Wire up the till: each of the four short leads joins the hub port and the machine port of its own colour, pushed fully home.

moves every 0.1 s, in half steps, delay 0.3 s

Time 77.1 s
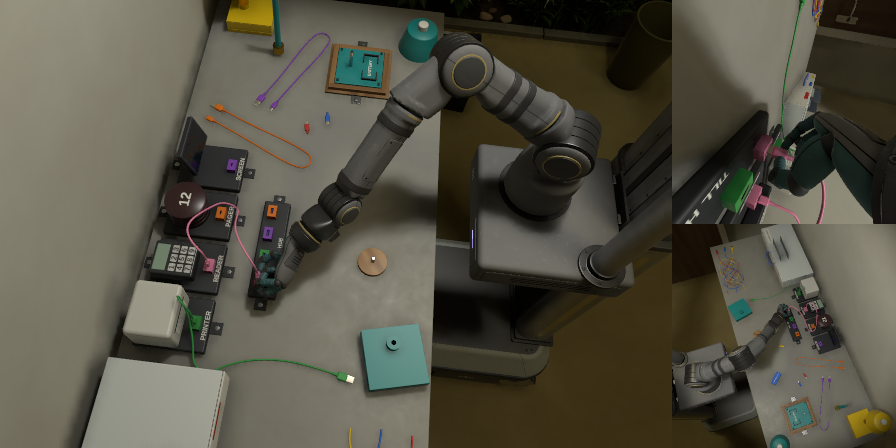C564 R471753344418557503492494400005t513527590i515550592m505538552e556675407

R496524504
hold
hold
hold
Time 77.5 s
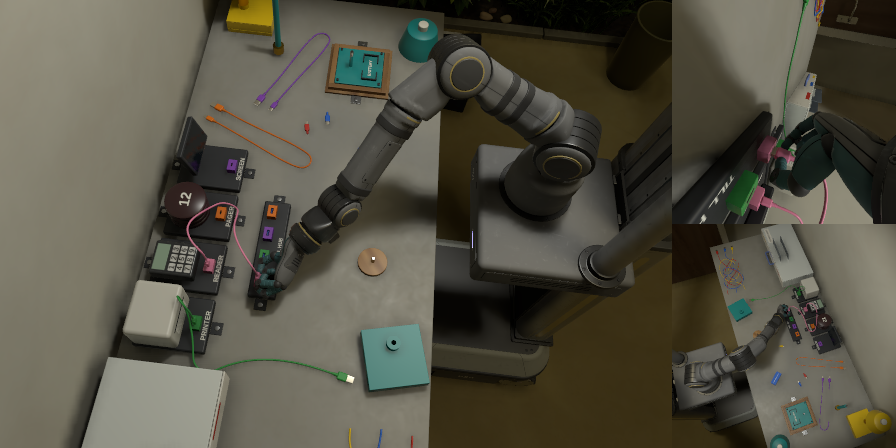C564 R471754344418557503492494401005t512527590i515550592m505538552e555676407

hold
hold
hold
hold
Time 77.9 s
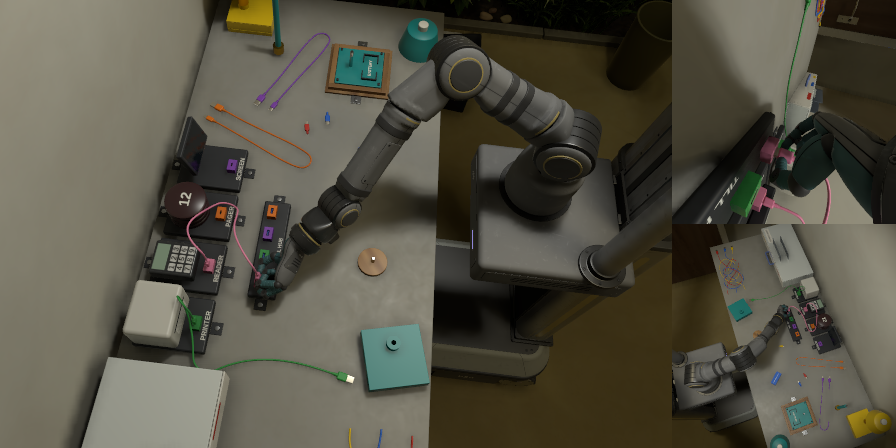C564 R471755344418557503492494400005t512527590i515551592m505538552e555677407

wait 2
R498508502t503512494i503488493
R498504502t500501500i500499500
R498502502t500499500i498501500
R498502502t499497500i495502500
R496488502504502496500t500497500i498502500
R498474500505504492500t500497500i499502499
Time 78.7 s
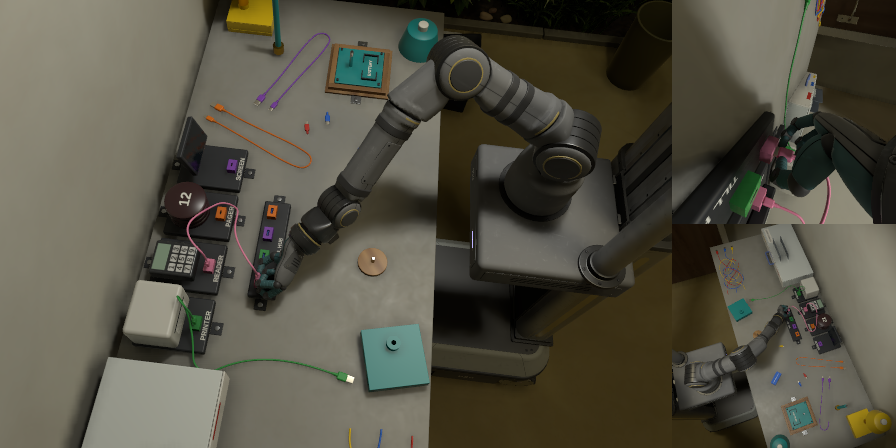C564 R471755344418557503492494401004t511527590i518551592m505538552e555676407

R500462498507504485500i499502499
R500460498509504485500
R500468500507504487500t502500500i500502500m500499504
R500482500t502501501i500501500m500500505
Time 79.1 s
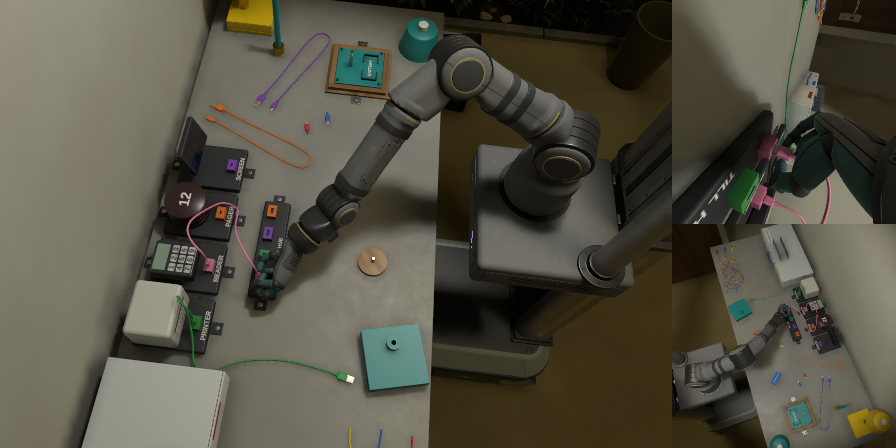C564 R470754344420559505491496401009t511524590i515553592m505538552e555675406

Rt502501501m500500506
Rt502500501m500500505
Rm500500504
Rt501500500m500499503
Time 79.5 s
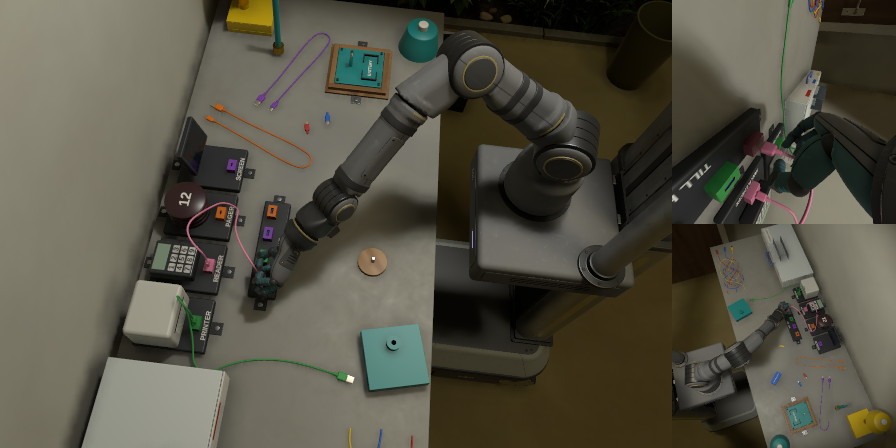C564 R470749344424564509489500401010t513524590i515555592m505537556e558670403

Rt500502500i500497500m500500503
Rt500505500i500495500m500500502
Rm500500501
Ri501495500
Ri501495500
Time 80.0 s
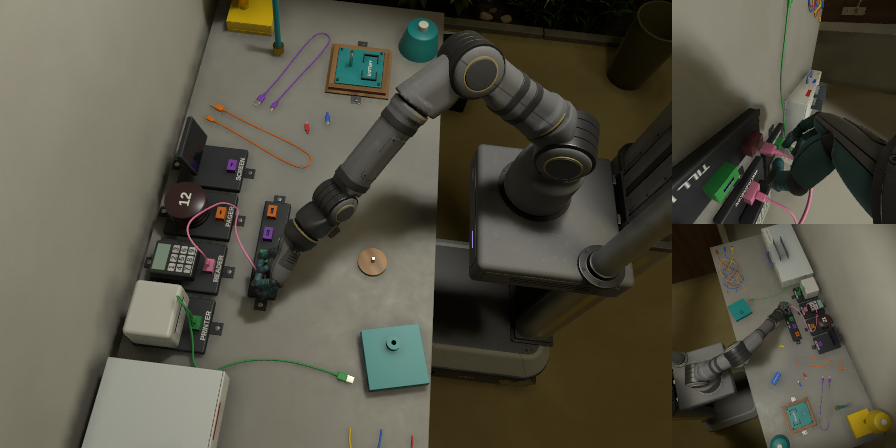C564 R470749343424564509489500401009t514524591i515555592m505536562e558670403

Ri500495500
Rt500502500i500495500
Rt500503500i500495500
Rt501504500i501495499
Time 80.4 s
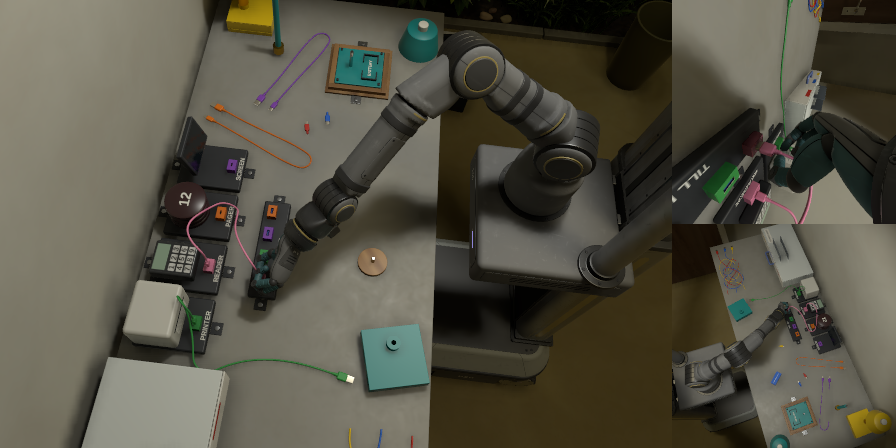C564 R470749343424564509489500401002t514529591i515549592m505536562e558670403

Rt500500499i500499499
Rt501508496i502493495m500500499
Rt502514491i503487490m500500497
Rt503519488i503483487
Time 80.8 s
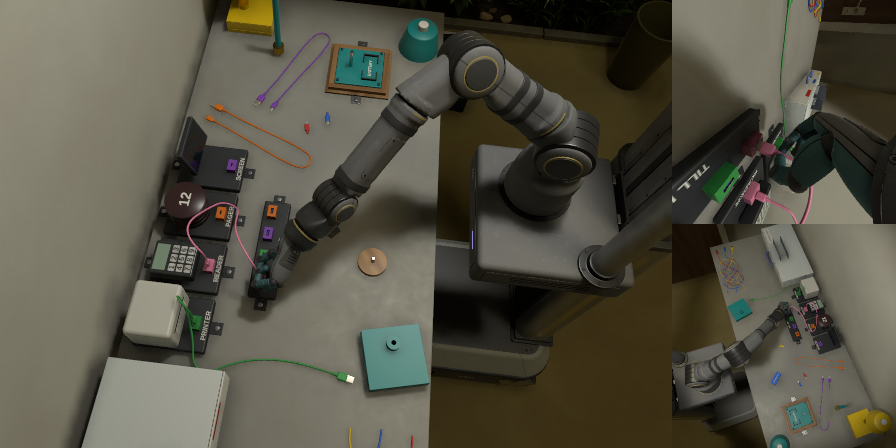C564 R470749343424564509489500401000t514530591i516544592m505536562e558670403

R500502502m500500497
R500506502t503517489m500500497
R500508502
R498512502m500500497
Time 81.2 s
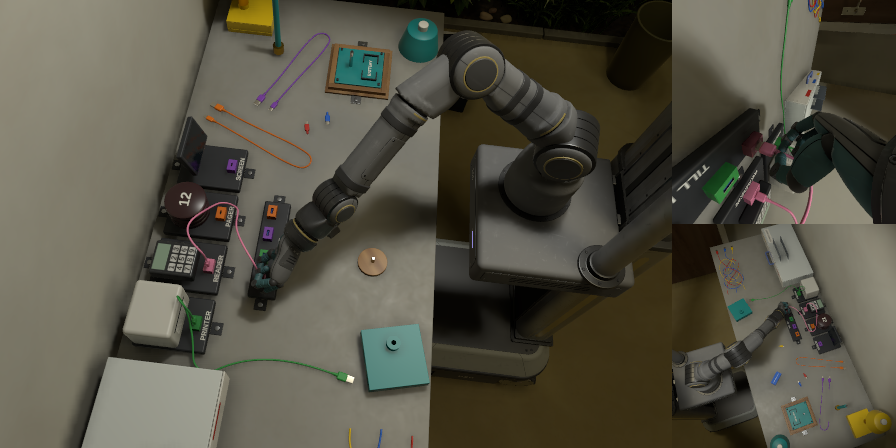C564 R470749343424564509489500401000t514532590i517544591m505537560e558670403

R498516502
R498518504m500500497
R500520504
R500522504
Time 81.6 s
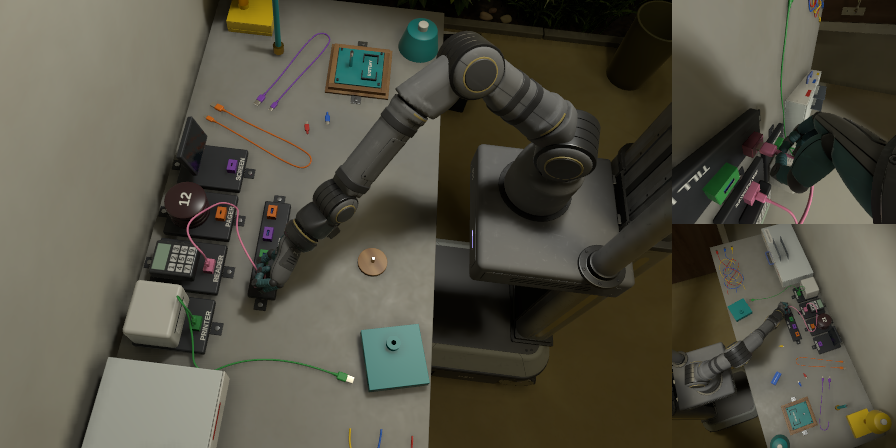C564 R470750343424564509489500401000t514532590i516544591m505537557e558670402

R500526504m500501498
R500528504
hold
hold
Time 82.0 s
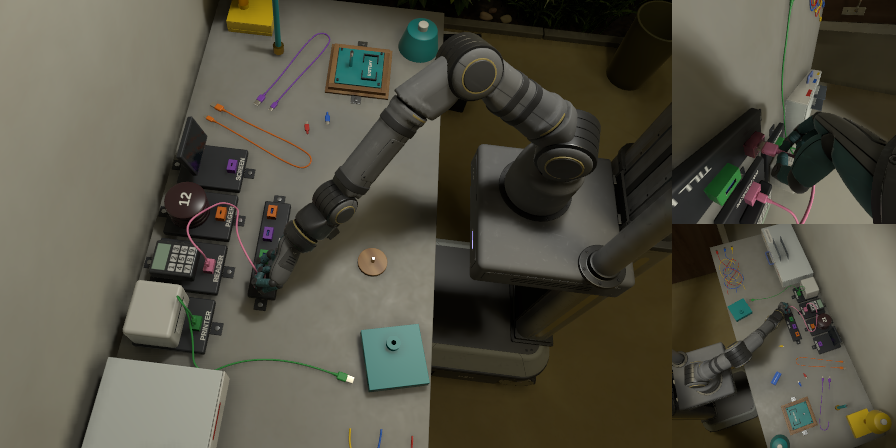C564 R470750343423564509488500401000t513533589i516544591m505537554e557671402

hold
hold
hold
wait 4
R500510502t503514492i503486490m500500501
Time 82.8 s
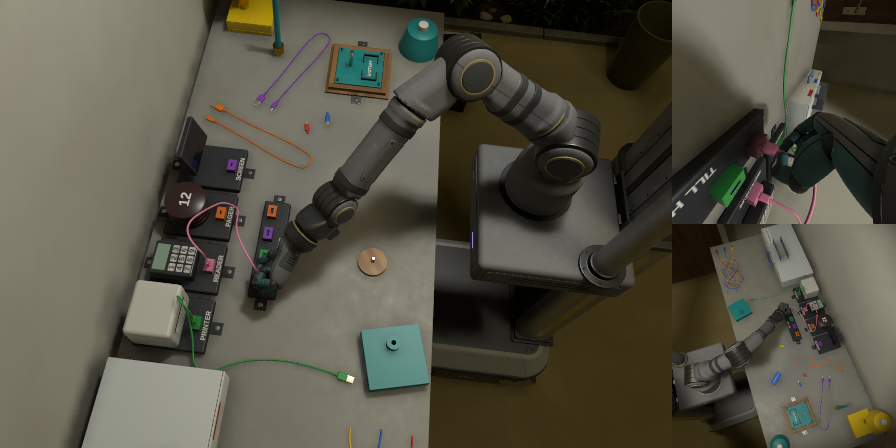C564 R470751343423564509488500401000t513532589i516544591m505538553e557672402

R500500500500500500500t502505497i501496496m500498503
R500498500t501495501i499508500m500500505
R504494500t501490502i498512501m500499505
R514480499t501489503i498512502m500500504
R530462502500500498500t501493502i499507501m500500502
R549438508499502486500t501498500i500502500m500500504
R566424519496504470500
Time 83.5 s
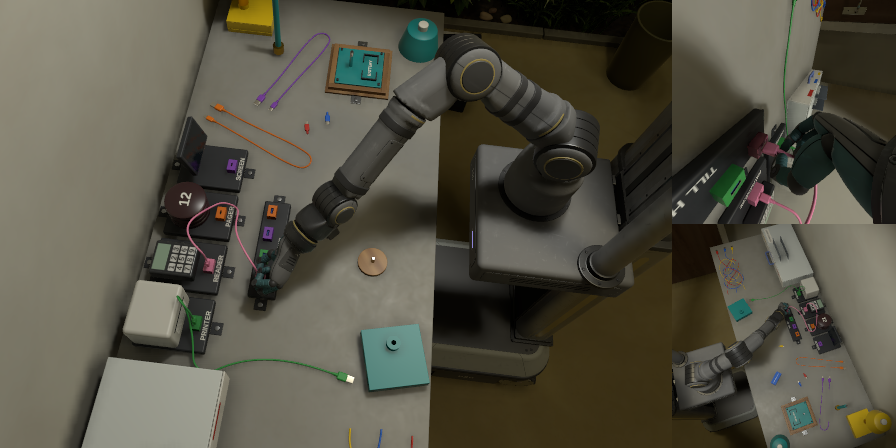C564 R470751344424564509488500401000t514531589i516547590m506537556e557671402

R577422528494506452500t500501500
R575432536491508441500
R557454531494506450500
R534472519
